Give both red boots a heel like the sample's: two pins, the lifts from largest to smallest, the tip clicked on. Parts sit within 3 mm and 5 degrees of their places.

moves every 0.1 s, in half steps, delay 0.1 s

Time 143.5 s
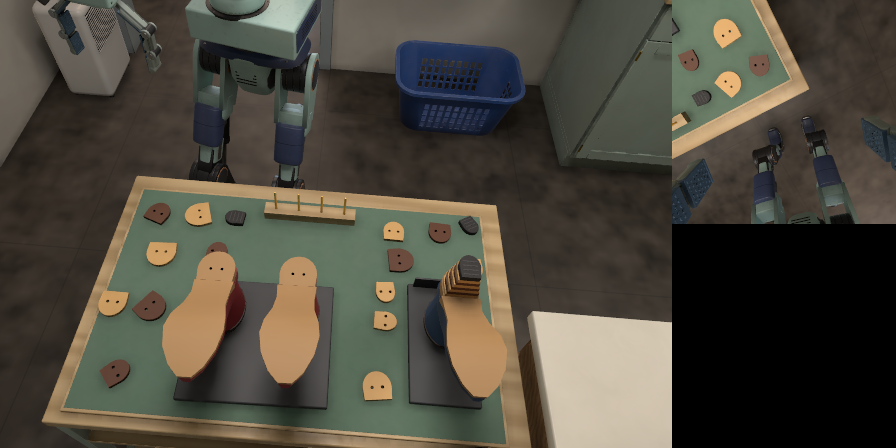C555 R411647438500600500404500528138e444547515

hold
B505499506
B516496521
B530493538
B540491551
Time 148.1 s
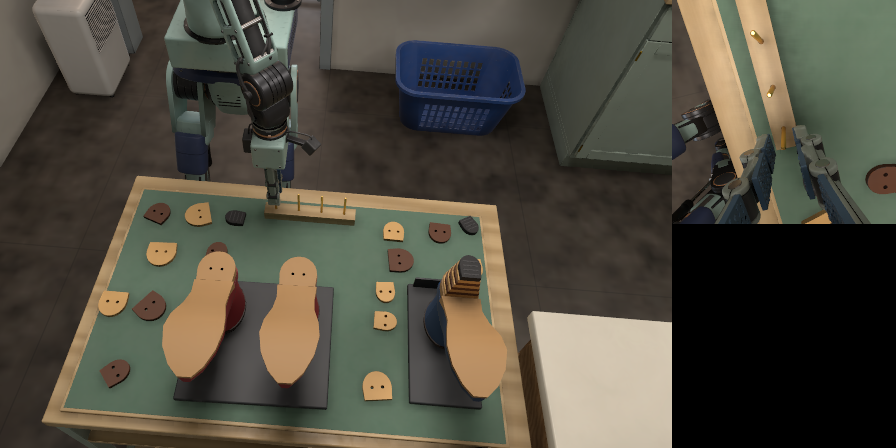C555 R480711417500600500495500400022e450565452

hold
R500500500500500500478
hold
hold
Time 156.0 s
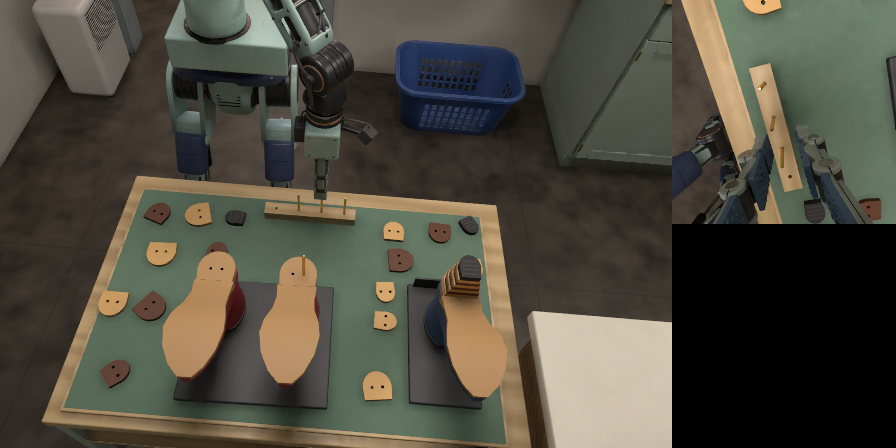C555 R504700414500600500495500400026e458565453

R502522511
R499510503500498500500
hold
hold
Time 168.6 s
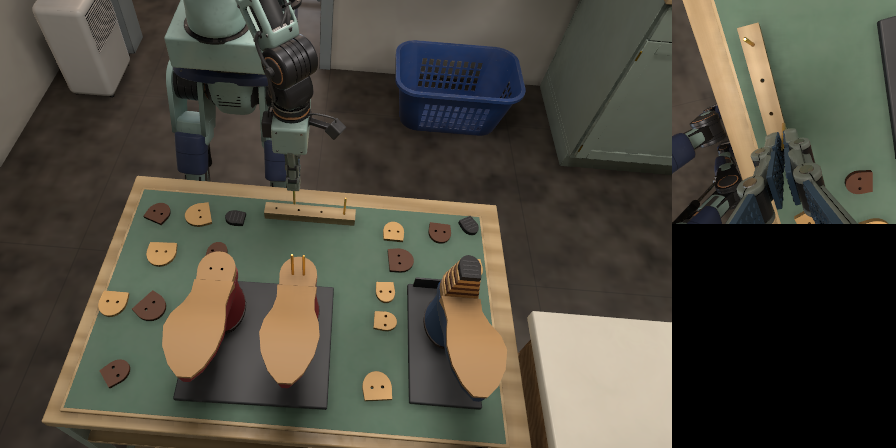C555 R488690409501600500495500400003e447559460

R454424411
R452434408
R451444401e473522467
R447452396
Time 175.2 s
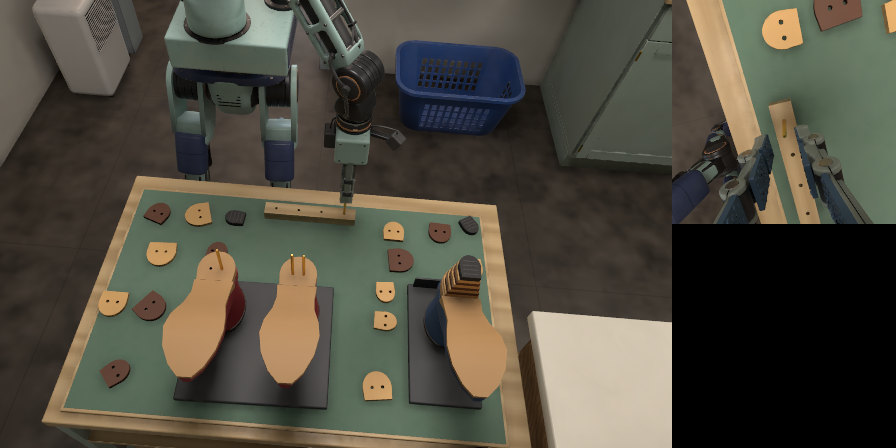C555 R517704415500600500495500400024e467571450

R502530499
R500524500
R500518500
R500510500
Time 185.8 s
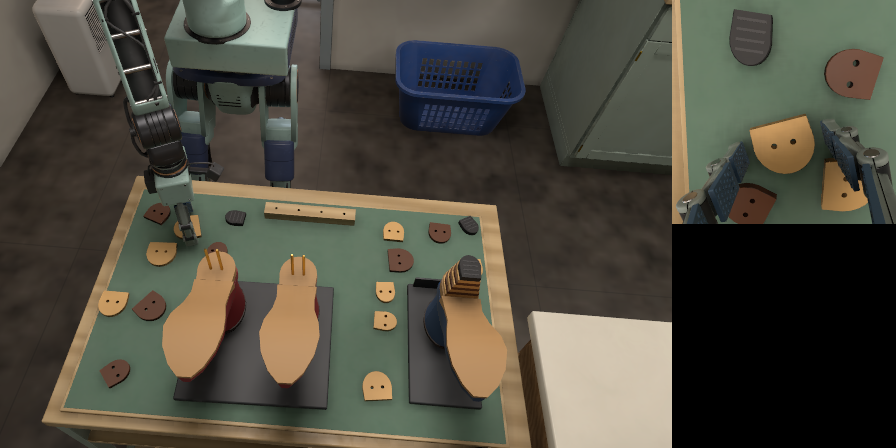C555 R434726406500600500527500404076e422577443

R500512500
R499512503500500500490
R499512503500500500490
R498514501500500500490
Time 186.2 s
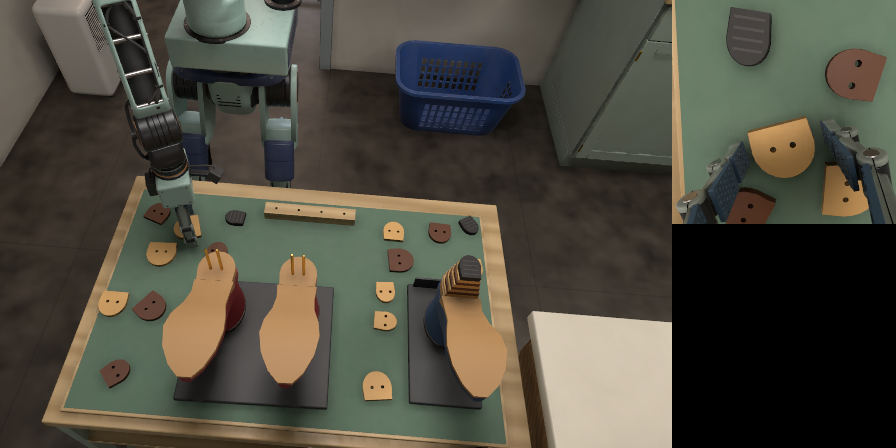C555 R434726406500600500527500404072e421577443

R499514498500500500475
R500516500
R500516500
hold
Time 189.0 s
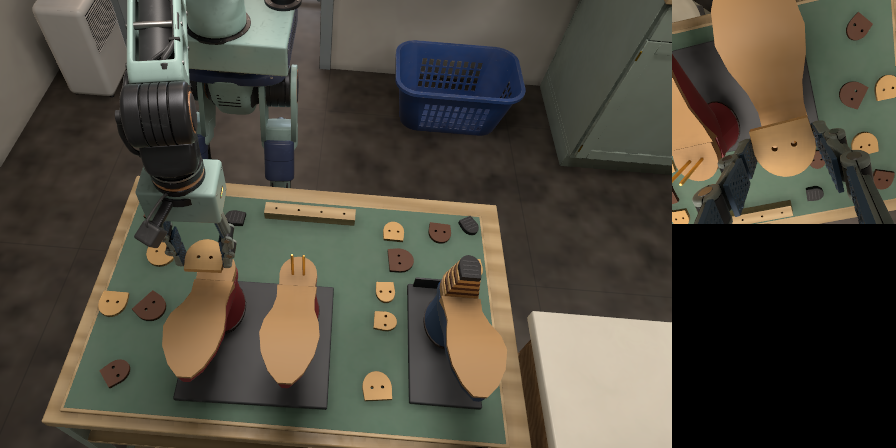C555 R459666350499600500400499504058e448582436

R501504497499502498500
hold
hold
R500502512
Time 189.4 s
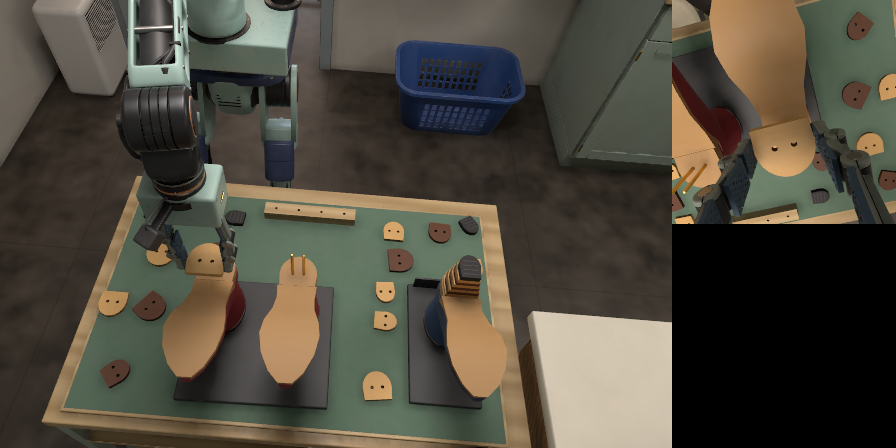C555 R460667349500600500400500505058e448582435

R500504523
R498504532
R498506532
R499508526
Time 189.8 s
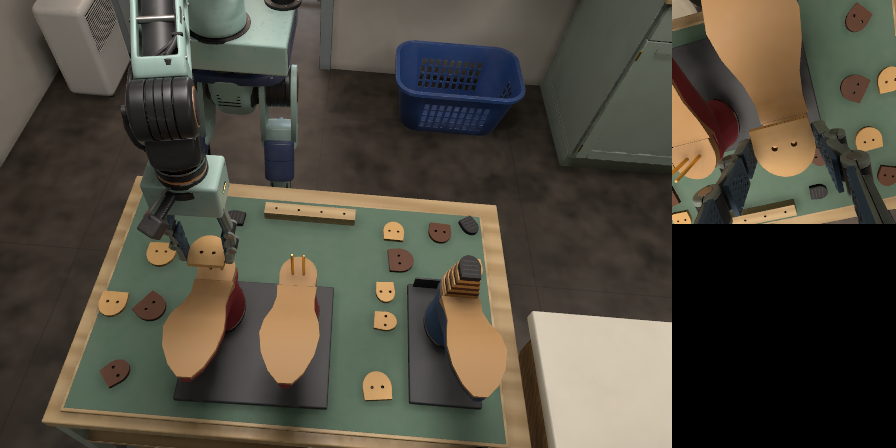C555 R459668355500600499400500505058e447576440

R500508519
R499506510
R499508503
R500508500
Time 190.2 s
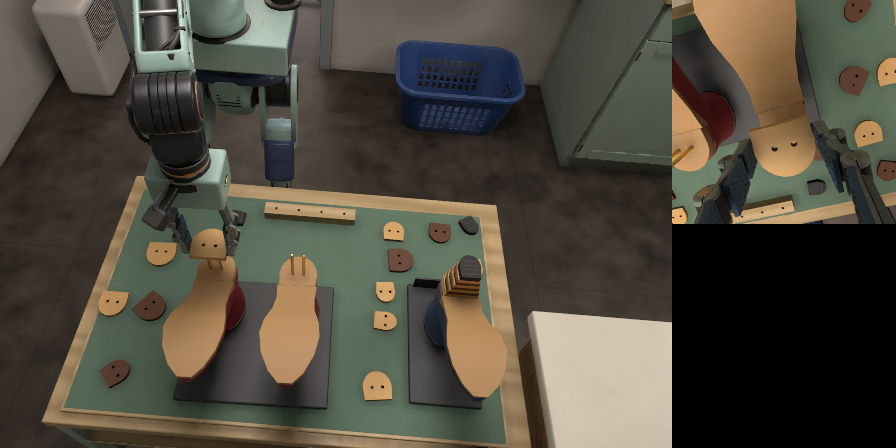C555 R459669358500600500400500505058e447574442

R500510500
R500512500
R500514500
R500510500
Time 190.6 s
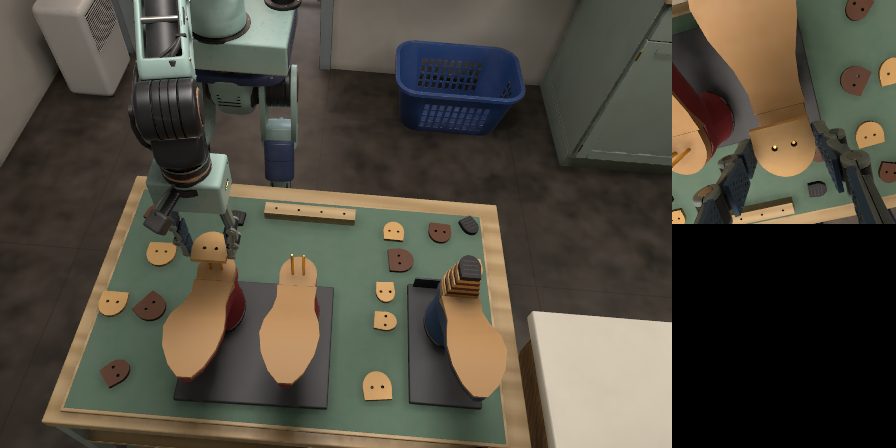C555 R459672358500600500400500505058e447575441

hold
hold
R500514500
R500530500
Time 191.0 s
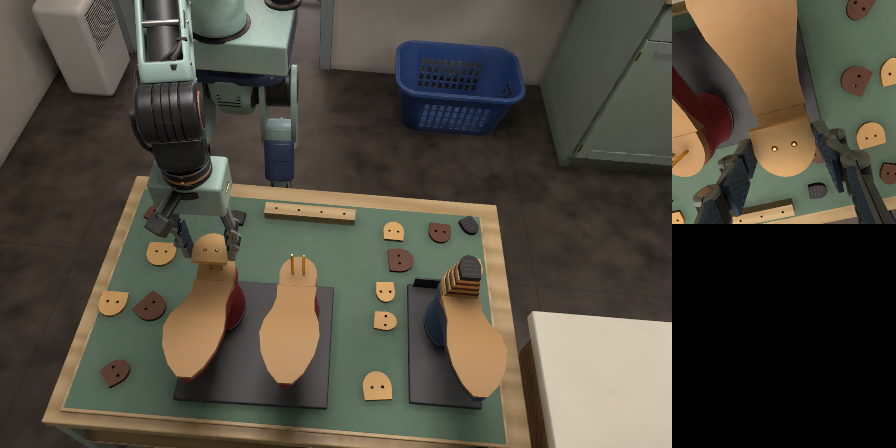C555 R459673358500600500400500505058e447576441

R500542500
R500542500
R500540500
R500532500
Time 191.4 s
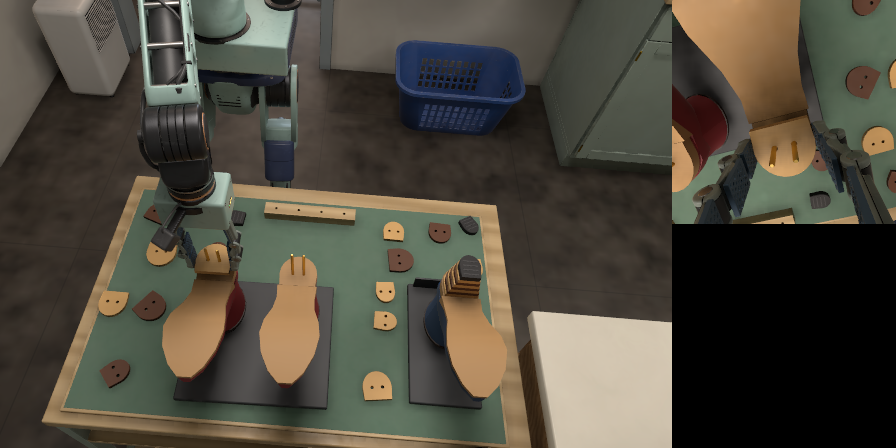C555 R459683358500600500400500505058e447578438

R500520500
R501512502500500500515
hold
R500502500
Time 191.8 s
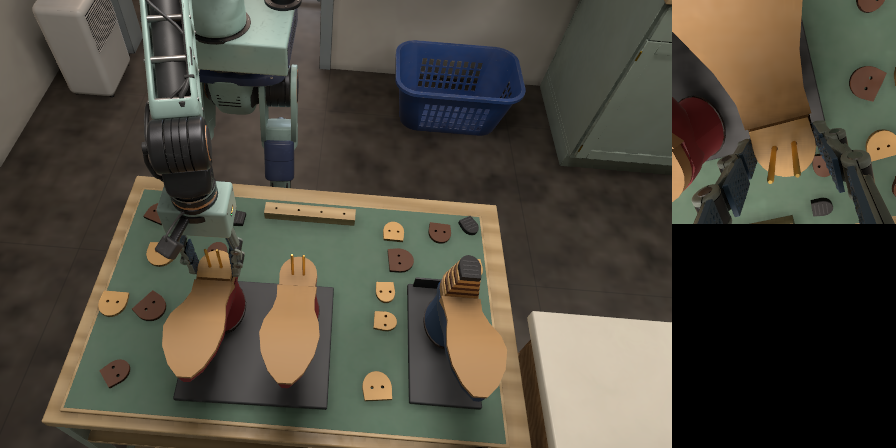C555 R459686358500600500400500505067e447579437

hold
hold
hold
R500494500
R500488500
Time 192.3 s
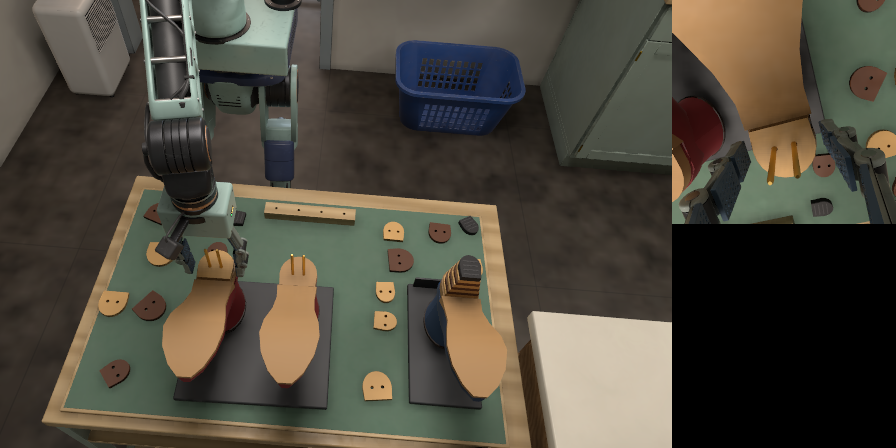C555 R459685358500600500400500505073e447579437

R500480496500506500500
R499474491503518501500
R495472484503536501500
R490476483504554500500
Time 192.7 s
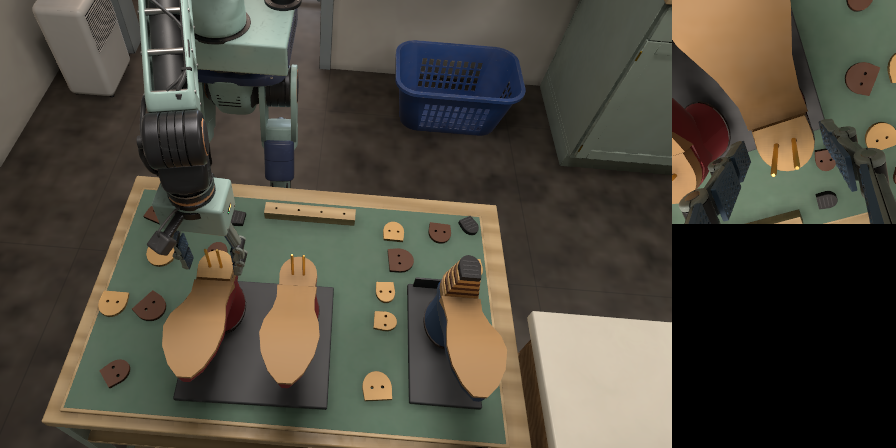C555 R459680356500600501402500520073e448580437

R479476489503568498500
R468474498503578498500
R457478514502584499500
R447490525500586500500
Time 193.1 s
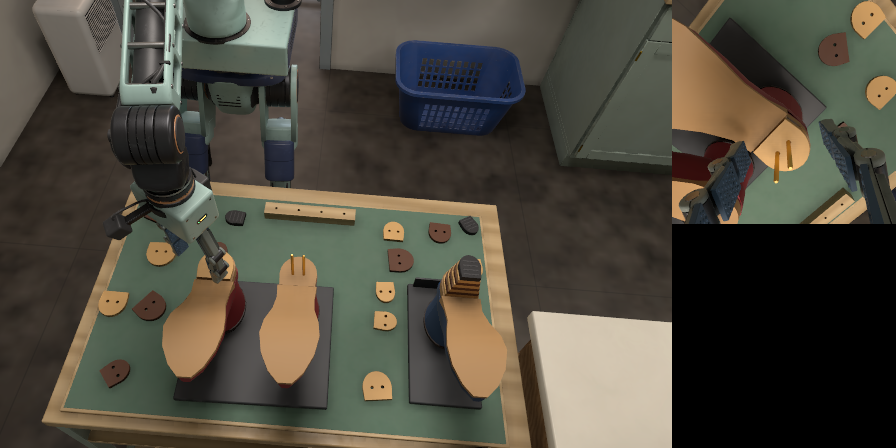C555 R452675356503600503429500570073e448579438

R439508530500588500500
R433526528500588500500
R433548521499586503500
R433566512500586504500
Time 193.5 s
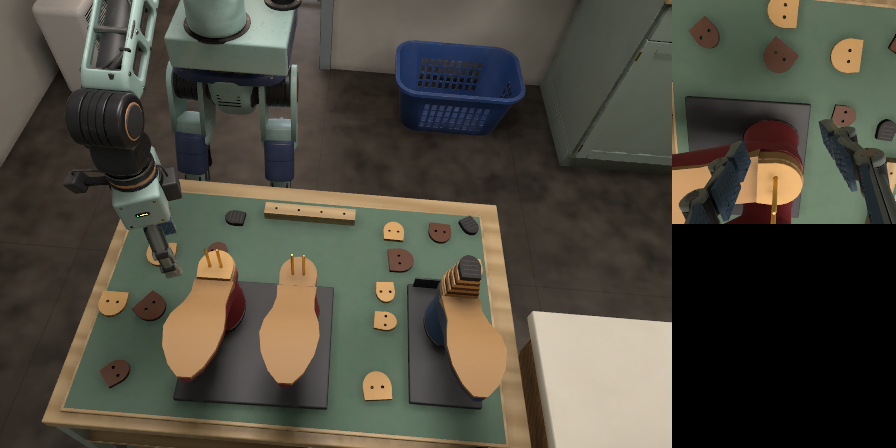C555 R438680362503600500488500599073e446575441

R437584500500584504500
R444594489500578504500
R457596486502564503500
R467592487501550502500
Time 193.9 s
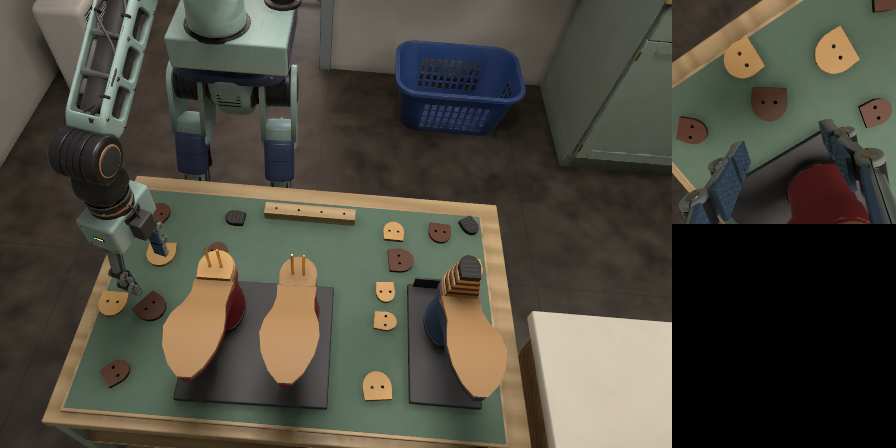C555 R426700360501600501545499589073e446585433

R479578492499534503500
R487560494499518503500
R498538497498508501500
R500524500
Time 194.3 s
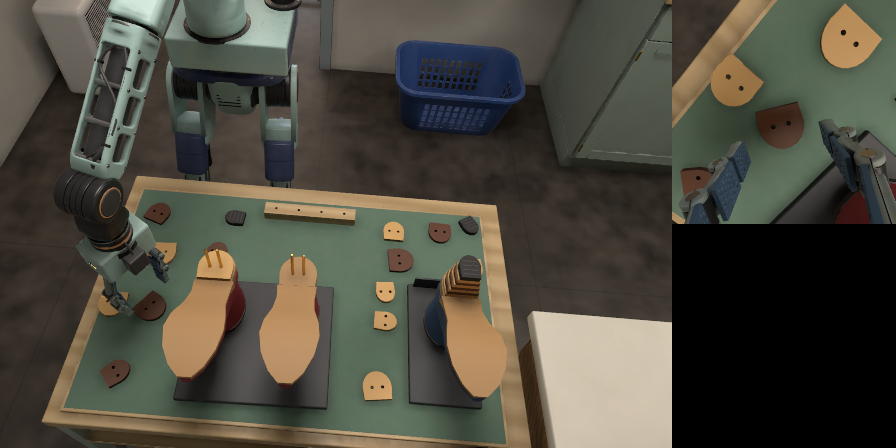C555 R423714359500600501560499580073e446594428

R500510500
hold
R500500500
hold
R500502500
R498510501
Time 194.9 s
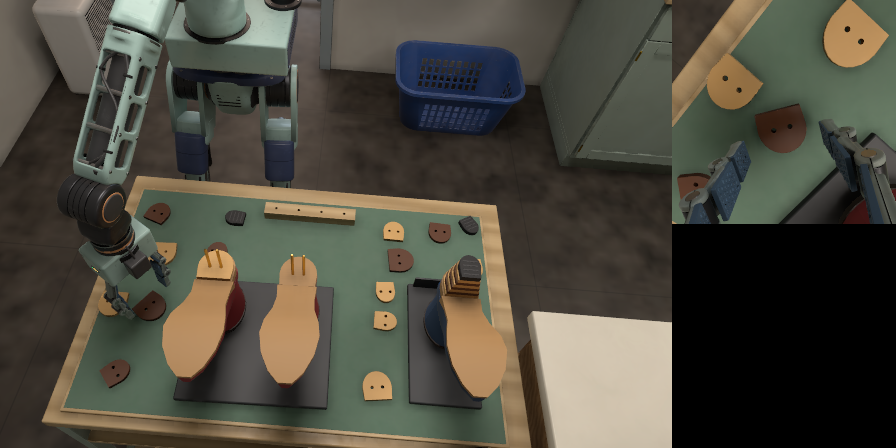C555 R423715359500600500560500580073e446595427

R496522500
R494532501500502500500
R496534500
R497526499
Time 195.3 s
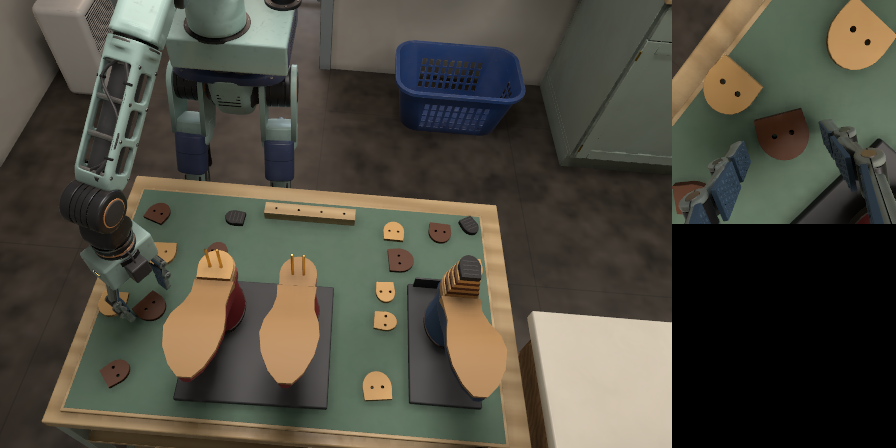C555 R422721359500600500561500579073e445598426

R500522500
R500514500
R500506500
hold
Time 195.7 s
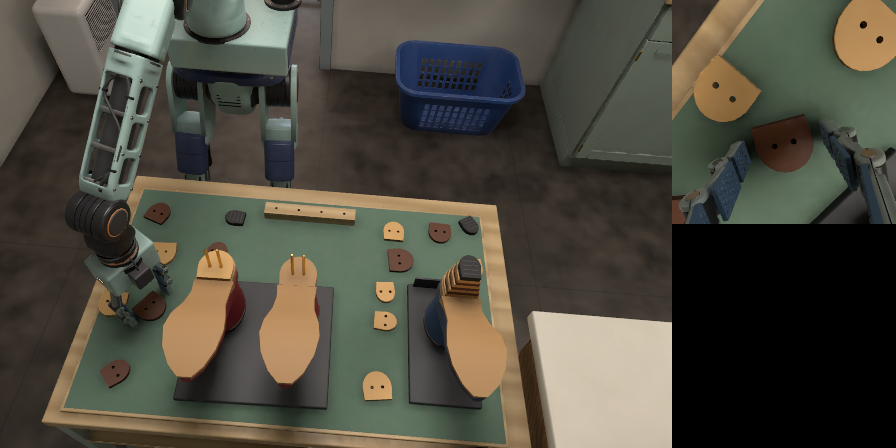C555 R422725359500600500561500579073e445600425

R500502500500500500470
hold
hold
hold
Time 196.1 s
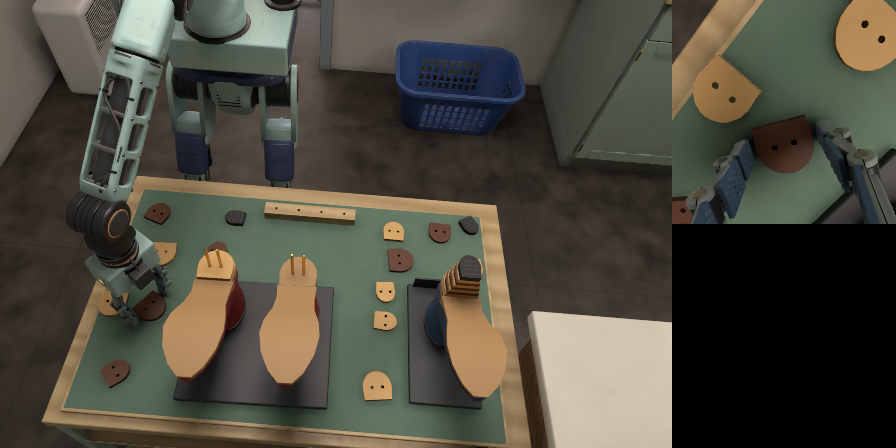C555 R421725359500600500561500579056e445601425

hold
hold
hold
hold
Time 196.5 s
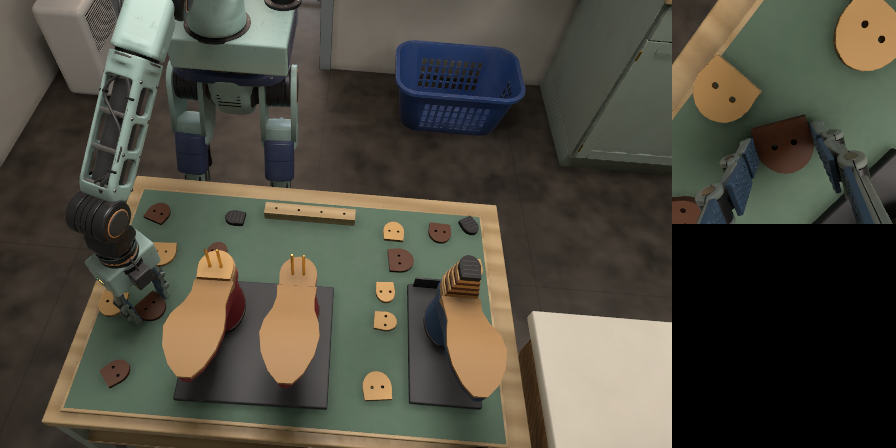C555 R421725359500600500561500579055e445601425

R500492500e493492504
R500482500
R502458499500496500500
R506434499500488500500
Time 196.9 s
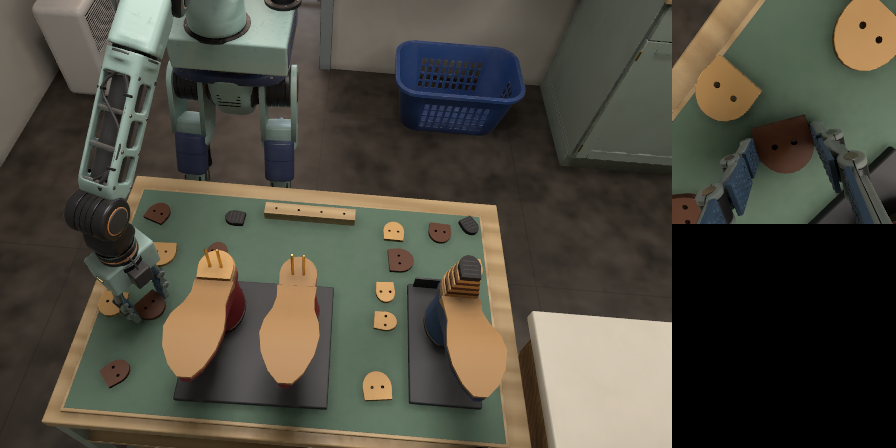C555 R421722359500600500561500579055e444597426

R512408497500474500500
R520392495502458499500
R531382489502442499500
R538382486500430500500
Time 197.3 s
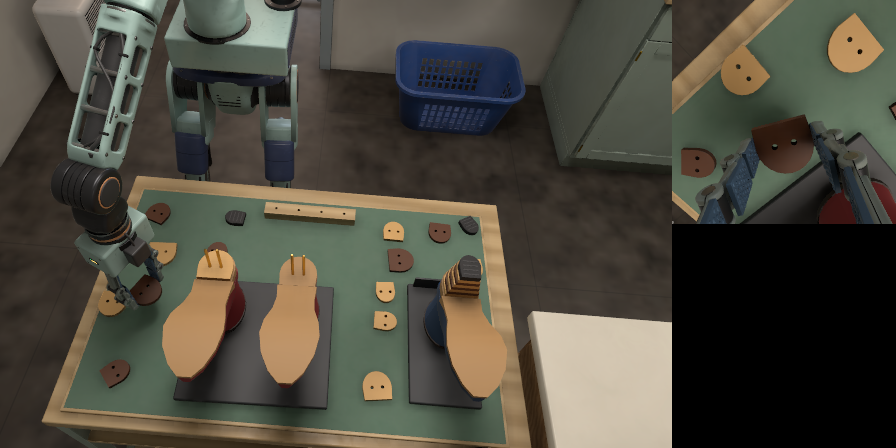C555 R425701358500600500539500592055e445585433

R548388483500418500500
R553398483502412499500
R554412482503408501500
R557424482500406500500
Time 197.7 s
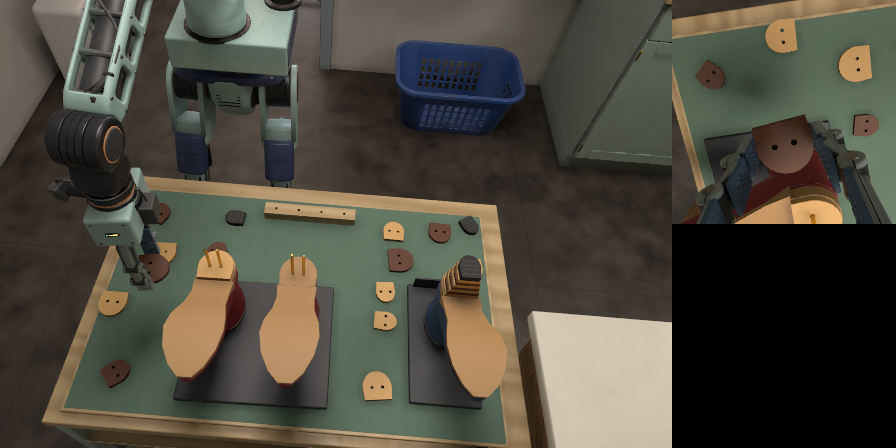C555 R436677354500600500476500597055e445579438

R560444483500406500500
R560454483502404499500
R557472487502410499500
R553486492500418500500
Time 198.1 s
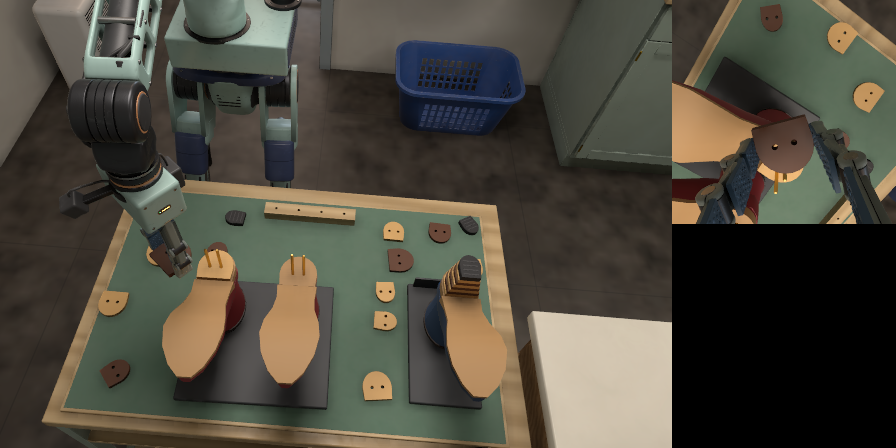C555 R449665350500600500418499557055e447580437

R546498496500428500500
R536506497499444498500
R521512497499464498500
R512512500499482498500
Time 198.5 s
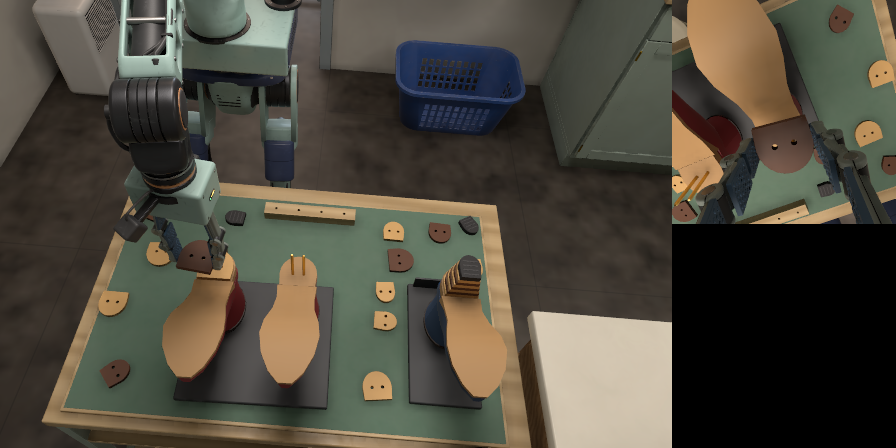C555 R458665350500600500401500511055e448581436

R504508500500492500500
hold
R500500500
hold
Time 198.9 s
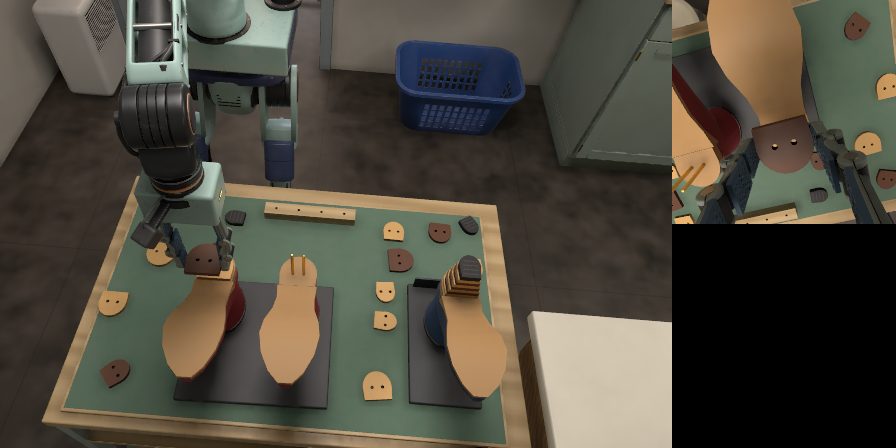C555 R459666349500600500400500505055e448582436

R501500502
R502502511
R502504522
R501504530
R501506532
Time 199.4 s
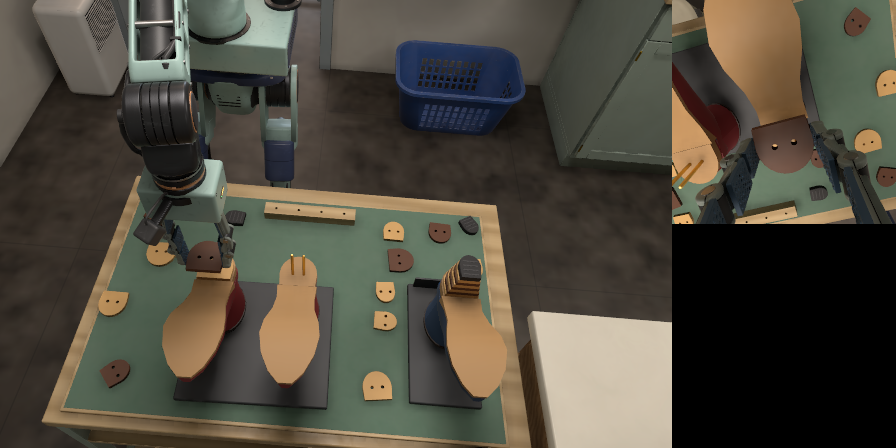C555 R459667353500600500400500505055e448578439

R501508525
R501508518
R501508509
R500508504
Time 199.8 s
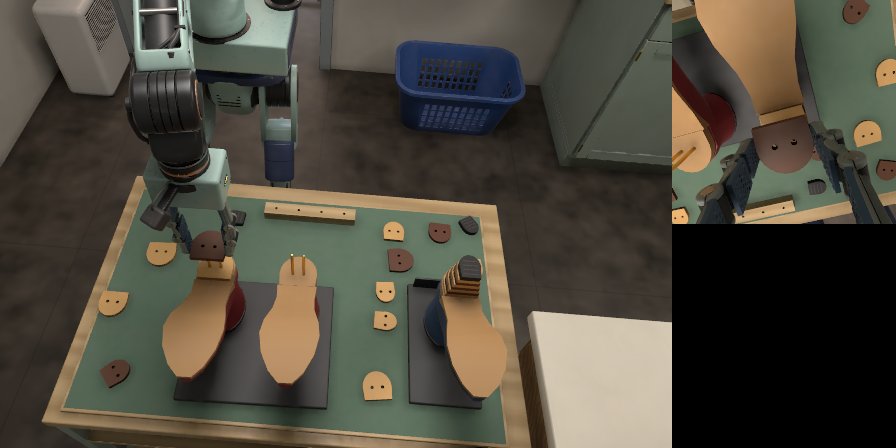C555 R459668358500600500400500505055e448574442

R500508500
R500510500
R500514500
R500514500
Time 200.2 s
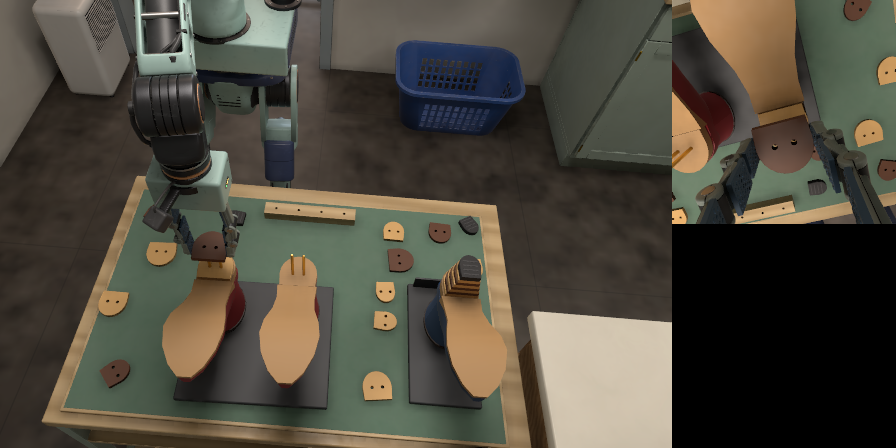C555 R459670358500600500400500505055e448575441

R500508500
hold
hold
R500512500
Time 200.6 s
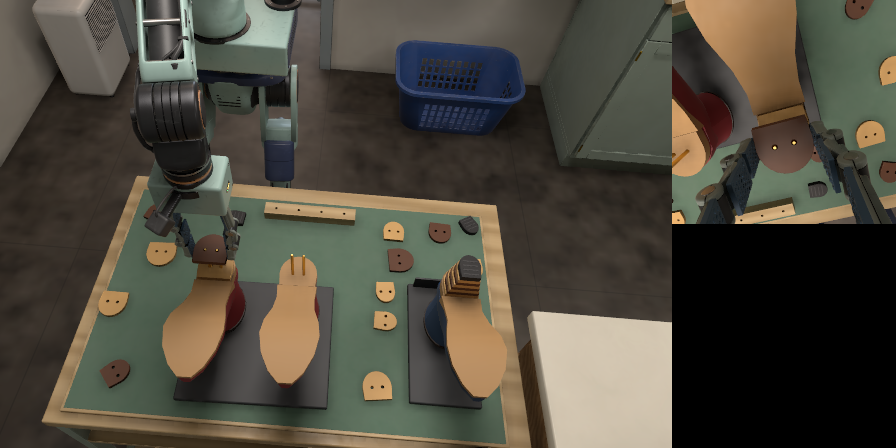C555 R459672358500600500400500505055e448575441

R500526500
R500536500
R500538500
R500532500
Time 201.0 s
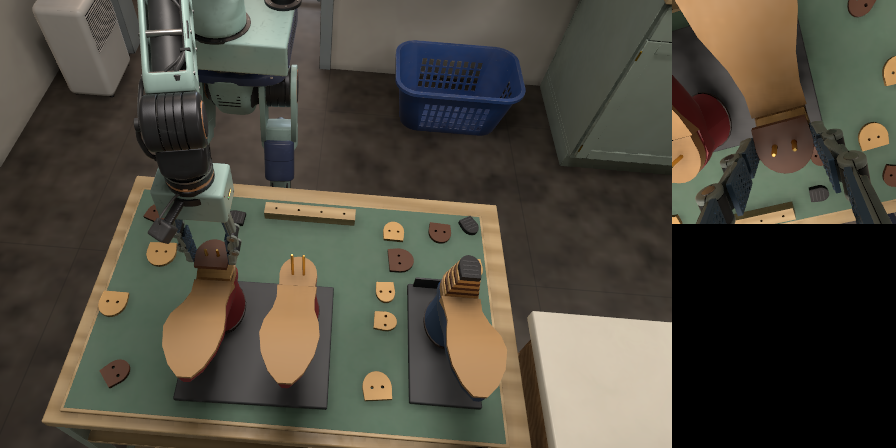C555 R459678358500600500400500505055e448577439

R500526500
R500518500
R500510500500500500515
hold
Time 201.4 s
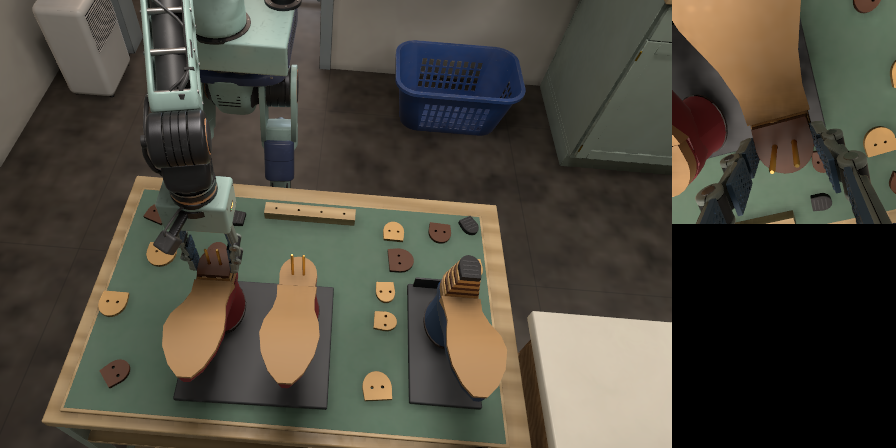C555 R459683358500600500400500505055e448579438

hold
hold
R500500500
hold
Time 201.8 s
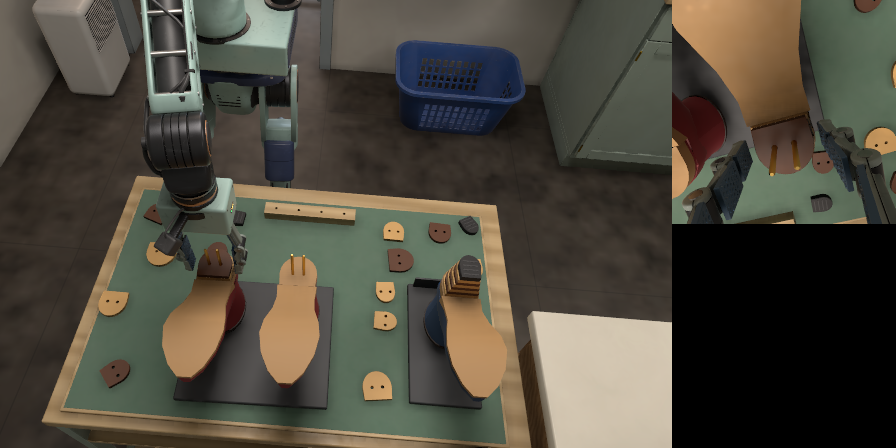C555 R459683358500600500400500505070e448579438

hold
R500494500
R500488500500498500500
R499482505500492500500
R497478514500484500500
R491480528500466500500
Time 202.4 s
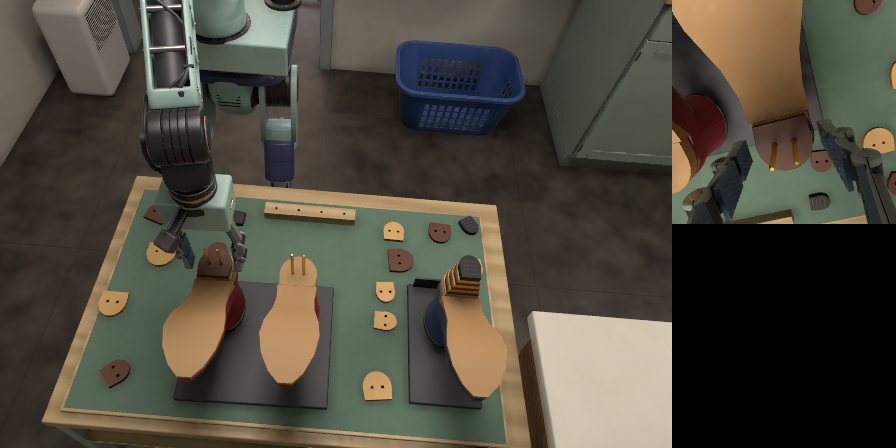C555 R459681358500600500400500503070e448578439

R483490538500446500500
R460500535502432499500
R437510531503422501497
R416528515500422500500
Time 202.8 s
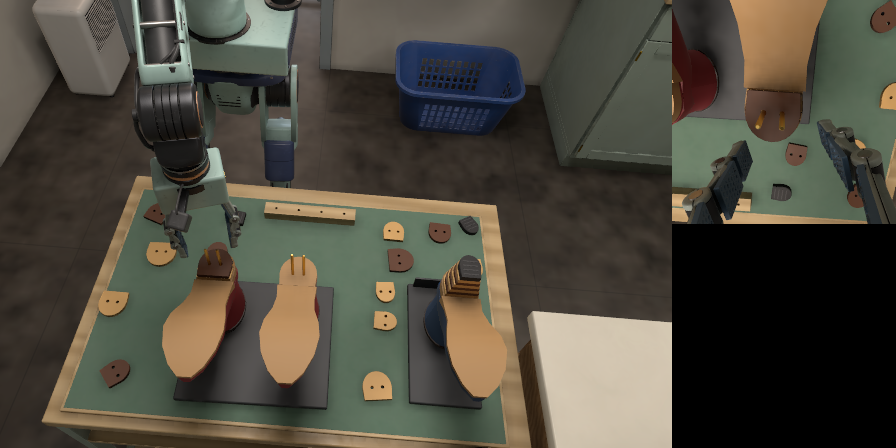C555 R453679366500600500409500459070e440571445

R405544501500426500500
R397560491503430501500
R403566486502438499500
R405570482500444500500
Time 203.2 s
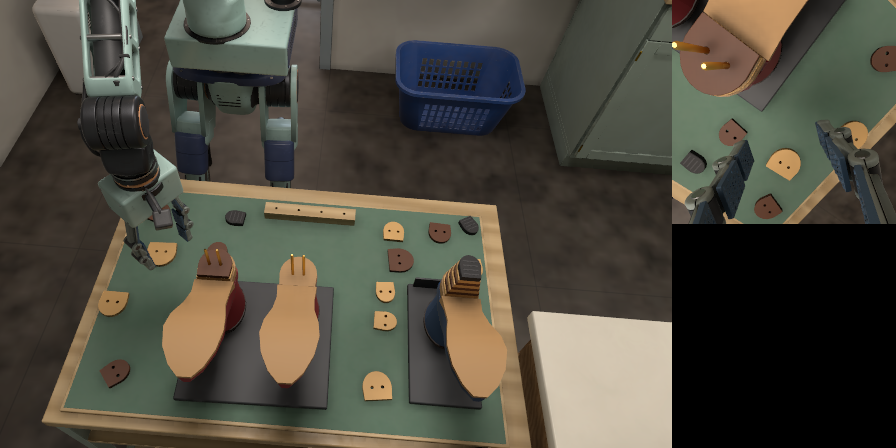C555 R432690366500600501444500417067e426577441

R408568478498448501500
R414568477498454501500
R424564478500462500500
R440558482500470500500
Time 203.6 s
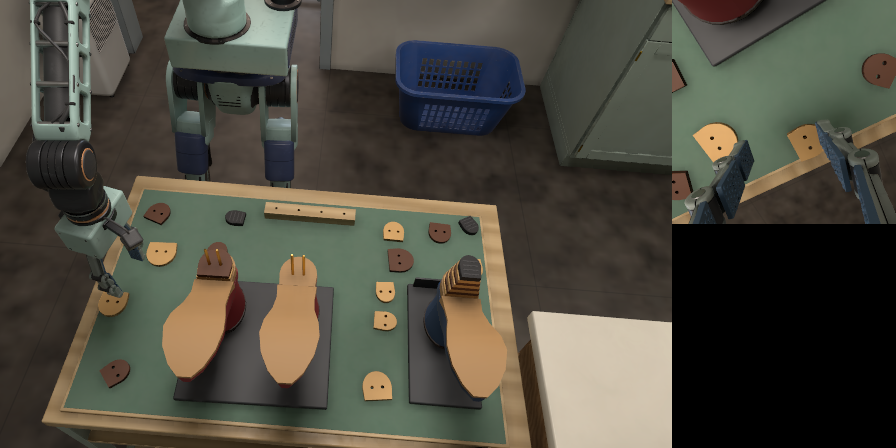C555 R412705362500600501479501402067e413591436

R459550490497478499500
R478536494497488499500
R492522498498494501500
R499510498
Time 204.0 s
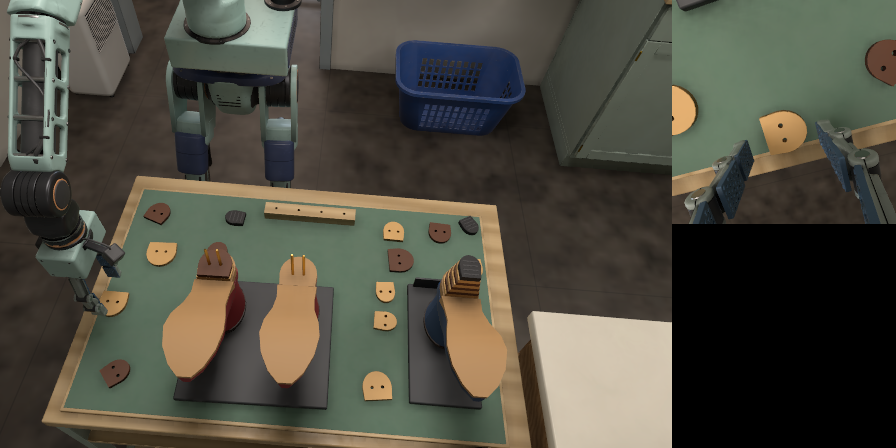C555 R404715360501600500493500400067e409598433

R500502500
hold
hold
R498510501500502500500
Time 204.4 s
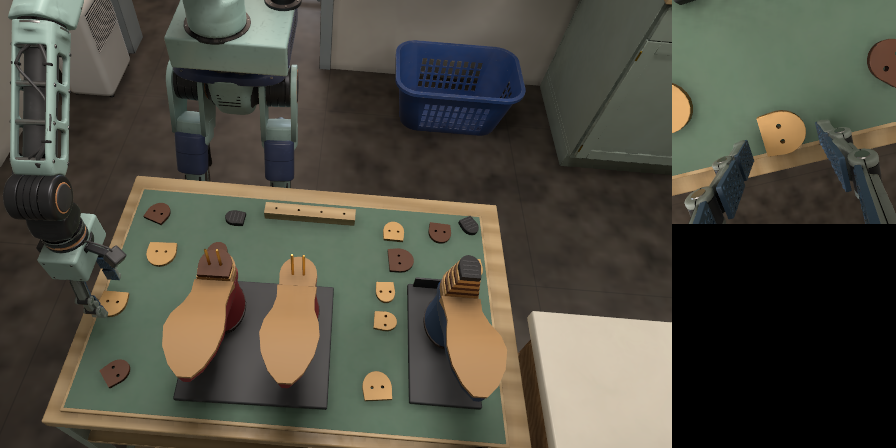C555 R404715360500600500494500400067e409597433

R498522501
R498532501
R498534501
R500528500
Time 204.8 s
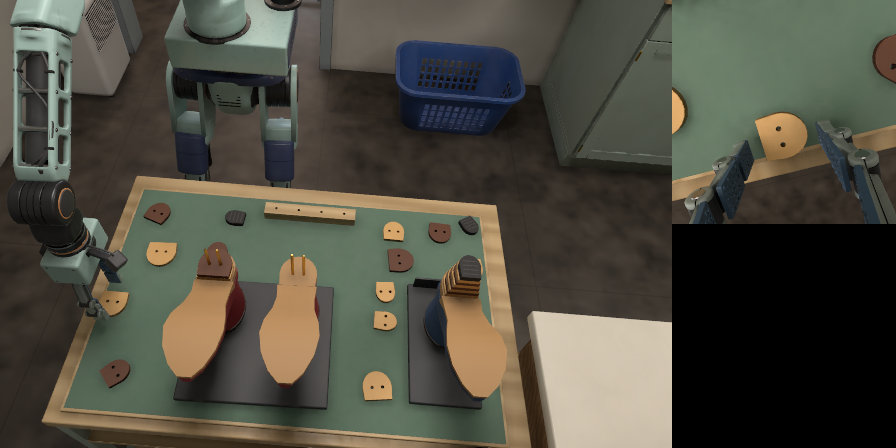C555 R404721360500600500493500400067e409601432

R500522500
R500512500
R500506500
hold
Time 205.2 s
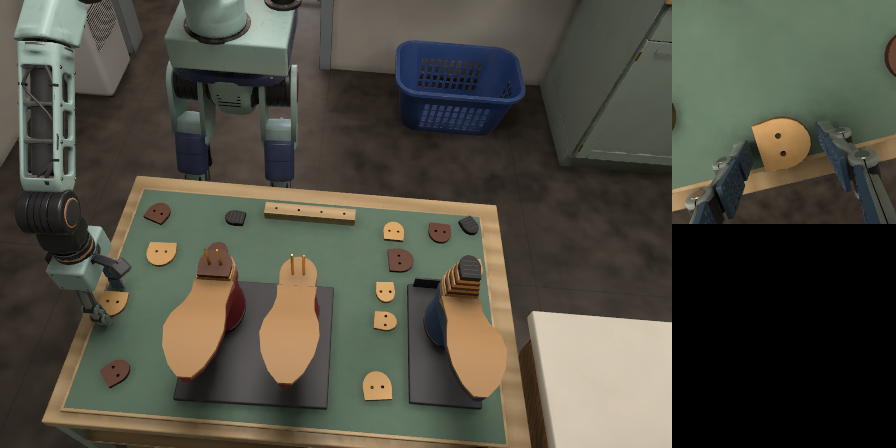C555 R404725360500600500493500400067e409603431

hold
R500500500500502500472
hold
hold
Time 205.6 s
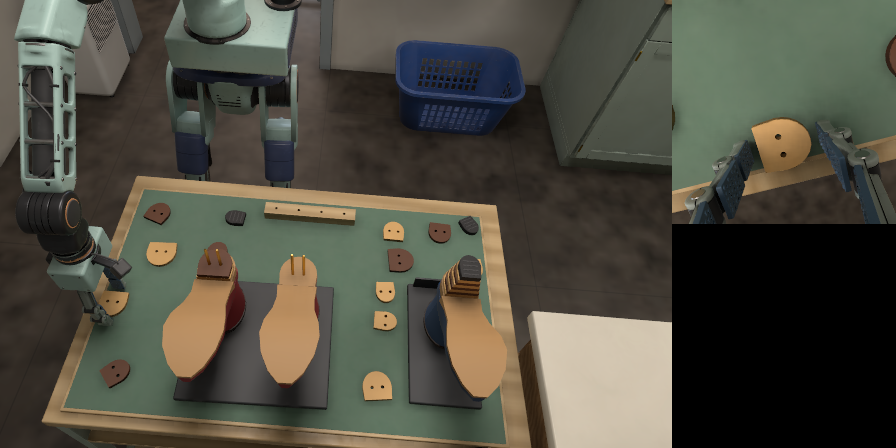C555 R404725360500600500492500400061e409603431

hold
hold
hold
hold
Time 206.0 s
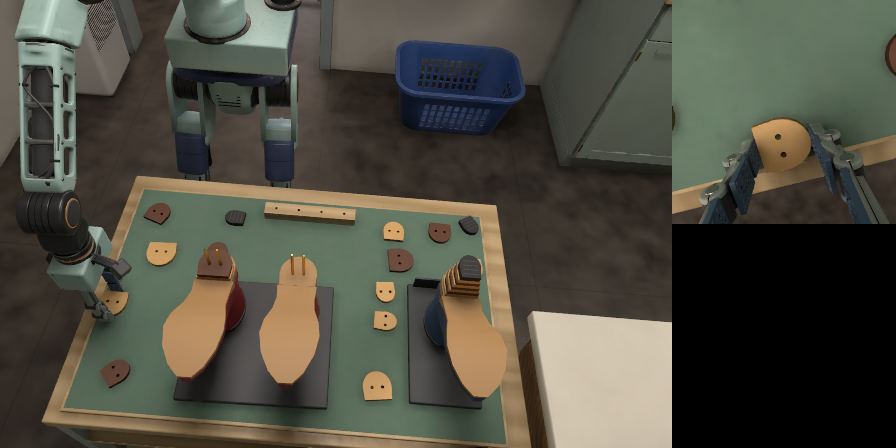C555 R404725360500600500492500400050e409603431

hold
R500494500
R500484500500502500500
R507462500500514500500
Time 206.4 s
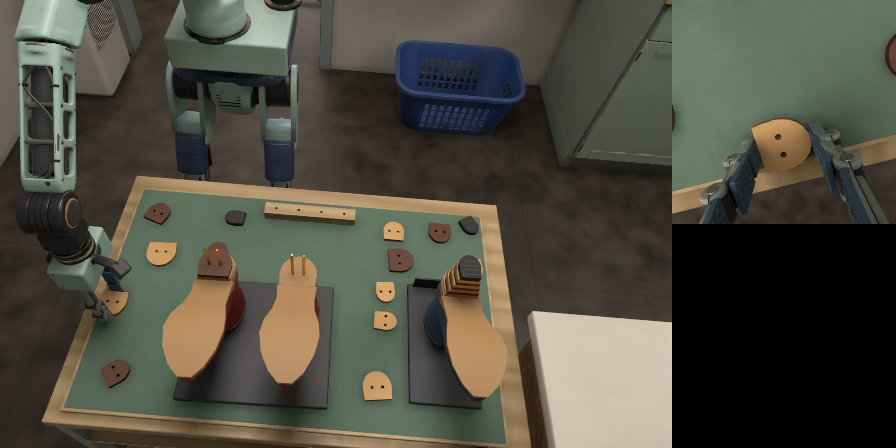C555 R404724360500600500492500400050e409602431

R516444500500530500500
R528434500501554502500
R537430499500574500500
R541432499502584499500
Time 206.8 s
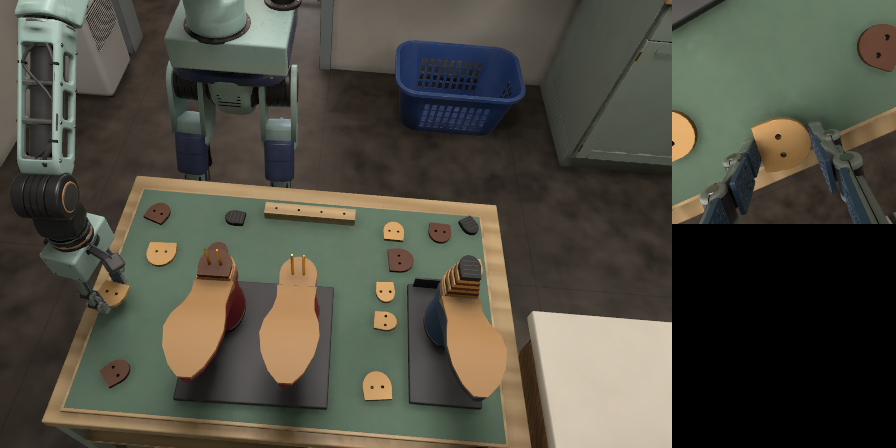C555 R408711360500600499461499408050e416592434

R543434498502590499500
R545438497500592500500
R546440498500592500500
R546442498502592499500
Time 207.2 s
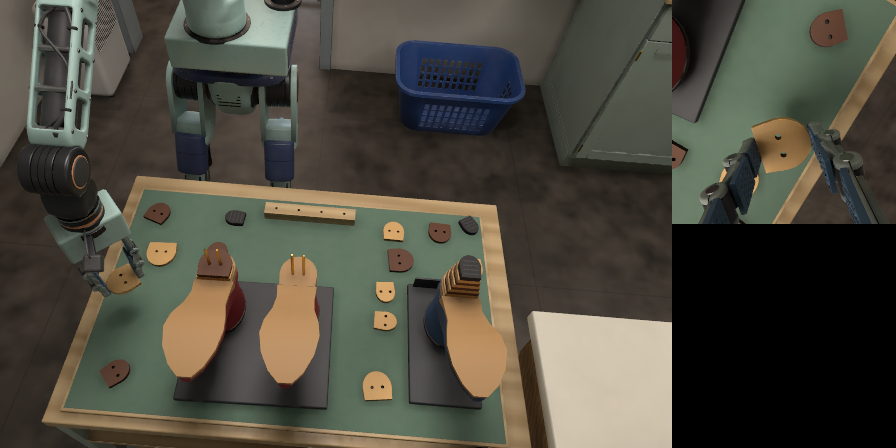C555 R418697359500600499412500453050e427583436

R546444498502594499500
R544446499500592500500e540476513
R546446498500592500500
R544450499500592500500
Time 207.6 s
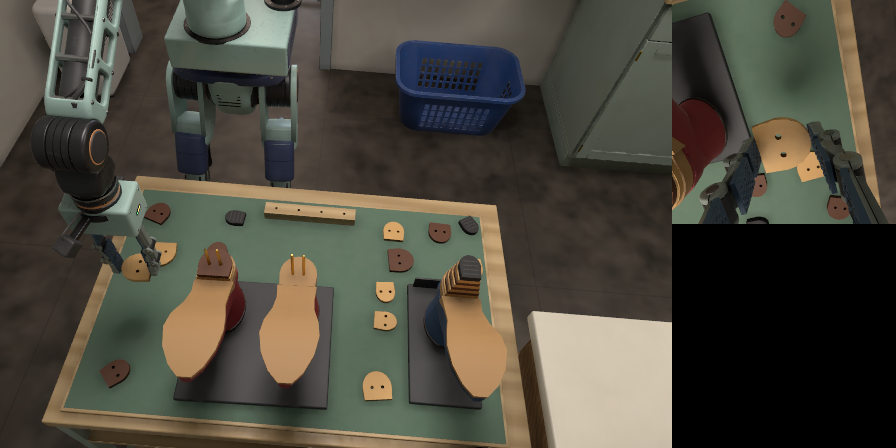C555 R428685359500600500402500522050e437578439

R545450497500592500500
R546450498500592500500
R544450499502592499500
R545456501502588499500
